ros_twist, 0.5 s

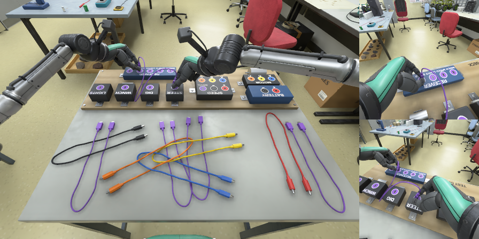R 592 12 65, -2 55 -83, 100 0 -2, 0, tips 20 37 124, 15 59 127, 7 45 63, -10 43 56, -22 41 51. L 711 162 51, 7 -57 -82, -100 -6 -5, 0, tips 19 -40 122, 15 -62 125, 7 -45 62, -10 -43 56, -22 -41 51. Base. Head 0 40. Camera 159 -1 399, 64 0 -77, 0 -100 0

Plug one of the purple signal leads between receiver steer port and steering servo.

right_twist: {linear: {x: 0.001, y: 0.000, z: 0.001}, angular: {x: -0.01, y: -0.01, z: -0.17}}
right_gripper: {position: 0.000}
right_thumb: {thumb_x: -0.004, thumb_y: -0.001, thumb_z: 0.002}
right_index: {index_x: 0.000, index_y: 0.000, index_z: 0.000}
right_middle: {middle_x: 0.000, middle_y: 0.000, middle_z: 0.000}
right_ring: {ring_x: 0.000, ring_y: 0.000, ring_z: 0.000}
right_little: {little_x: 0.000, little_y: 0.000, little_z: 0.000}
left_twist: {linear: {x: 0.000, y: 0.000, z: 0.000}, angular: {x: 0.00, y: 0.00, z: 0.00}}
left_gripper: {position: 0.000}
left_thumb: {thumb_x: 0.000, thumb_y: 0.000, thumb_z: 0.000}
left_index: {index_x: 0.000, index_y: 0.000, index_z: 0.000}
left_middle: {middle_x: 0.000, middle_y: 0.000, middle_z: 0.000}
left_ring: {ring_x: 0.000, ring_y: 0.000, ring_z: 0.000}
left_little: {little_x: 0.000, little_y: 0.000, little_z: 0.000}
cmd_vel: {linear: {x: 0.000, y: 0.000}, angular: {z: 0.000}}
head: {pan: 0.00, tilt: 0.00}
